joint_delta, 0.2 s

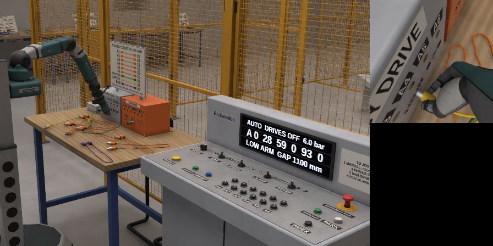R joints -15 73 79 5 120, 688 193 916, 44 66 -61, 6 -70 -71, 5, tips 13 33 124, 15 61 125, 7 45 63. Torso joints 867. Base. Camera -905 -2777 1824, 58 76 -28, 80 -60 2

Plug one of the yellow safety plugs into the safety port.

R501506483503499495t507535483i508463481m500500500 B500500500
